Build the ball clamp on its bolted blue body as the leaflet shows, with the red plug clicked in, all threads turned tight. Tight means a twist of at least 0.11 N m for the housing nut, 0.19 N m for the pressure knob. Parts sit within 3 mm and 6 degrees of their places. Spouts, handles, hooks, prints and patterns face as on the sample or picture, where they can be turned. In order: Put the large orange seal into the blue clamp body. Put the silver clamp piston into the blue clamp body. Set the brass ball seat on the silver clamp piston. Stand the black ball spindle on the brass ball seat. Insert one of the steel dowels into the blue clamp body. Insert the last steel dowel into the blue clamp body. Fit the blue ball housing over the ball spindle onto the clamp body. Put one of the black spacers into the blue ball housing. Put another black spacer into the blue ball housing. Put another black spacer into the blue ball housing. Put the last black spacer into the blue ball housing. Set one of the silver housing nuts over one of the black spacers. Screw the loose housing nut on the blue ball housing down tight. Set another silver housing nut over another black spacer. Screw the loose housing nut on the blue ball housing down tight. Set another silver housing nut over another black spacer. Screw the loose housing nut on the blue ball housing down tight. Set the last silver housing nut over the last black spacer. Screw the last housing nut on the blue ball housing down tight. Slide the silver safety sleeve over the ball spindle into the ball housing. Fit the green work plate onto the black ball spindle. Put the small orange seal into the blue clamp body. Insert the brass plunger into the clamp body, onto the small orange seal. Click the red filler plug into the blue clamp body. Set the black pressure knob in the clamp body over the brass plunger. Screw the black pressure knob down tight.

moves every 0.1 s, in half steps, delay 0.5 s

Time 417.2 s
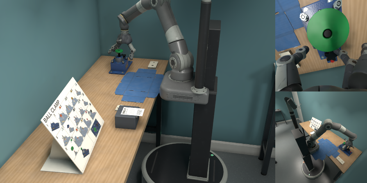C527 R475716818500600500415500553081t500447676i530624657m500552678r470625657e534603752

R519500531m500499500
R527500525m500499500
R535500513m500498501
R538500500m500497501
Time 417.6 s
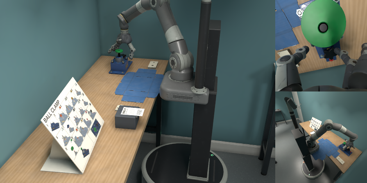C527 R475716822500600500415500553083t500448676i530624657m500554678r470625657e533605753

R535500490m500495500
R531500481m500493500e523484487
R522500470m500491500
R513500461m500488500
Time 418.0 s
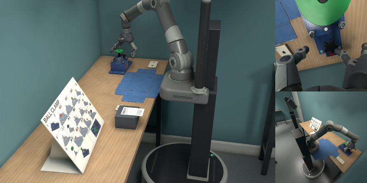C527 R479717828500600500415500553084t500448676i530624657m500555678r470625657e534607756

R500502456m500487500
R486504456m500488499
R475502465
R470502474m500497499
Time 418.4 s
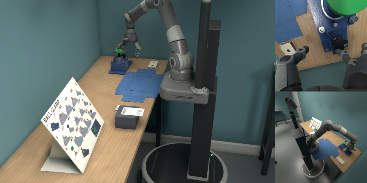C527 R486716826500600501416499554087t500448676i530624657m500558678r470625657e538603754

R466502485m500501500
R463502497m500503501
R465502510m500505501
R468500521m500507501
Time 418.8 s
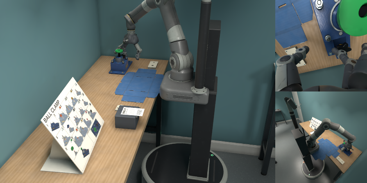C527 R486717818500600501416499554074t500448676i530624657m500545678r470625657e540600750

R476502529m500511501
R488502532m500514501
R499502531m500515501
R504502527m500511500
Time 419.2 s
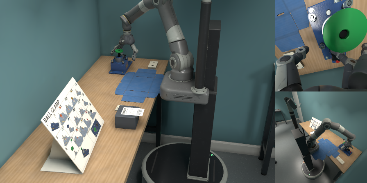C527 R479717816500600500416500554070t500448676i530624657m500540677r470625657e537601749

R506502528m500512500
R508502527m500513500
R510500526m500514500
R511500524m500515500
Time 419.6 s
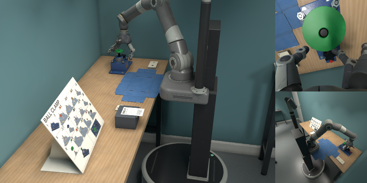C527 R474717820500600500415500553075t500448676i530624657m500546678r470625657e533604753

R511500524m500516500
Rm500517500
R510500522m500517500
Rm500518500
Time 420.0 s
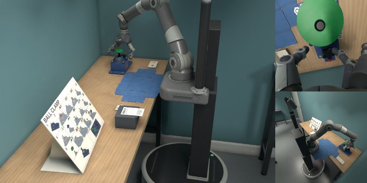C527 R474717822500600499414500552074t500447676i530624657m500545678r470625657e533606755

hold
R507500515m500518500
R505500506m500518500
R500498500m500518500
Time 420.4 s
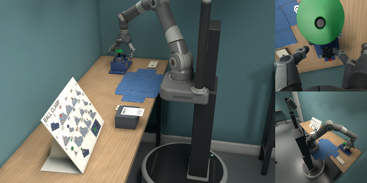C527 R474717822500600499414500551076t500447676i530624657m500547678r470625657e533606755

R494494496
R491484495m500508499
R490472493m500491500
R494454496500500500500m500486500
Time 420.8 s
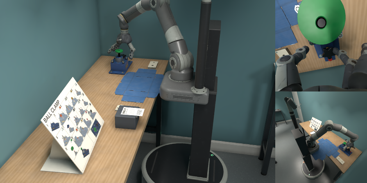C527 R475717822500600499414500551078t500447676i530624657m500549678r470625657e533606755

R498436501m500487500
R502424499m500492500
R502420499
R508424494t500489500m500509500
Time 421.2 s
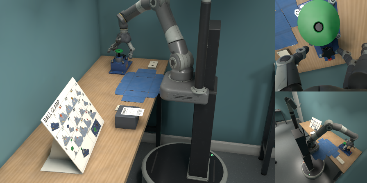C527 R473714821500600500415500553094t500448676i530624657m500565678r470625657e533605754

R523432487t500481500m500518500
R536440477t500474500m500526500
R542448467t500471499m500527500
R543454465t500474499m500524499
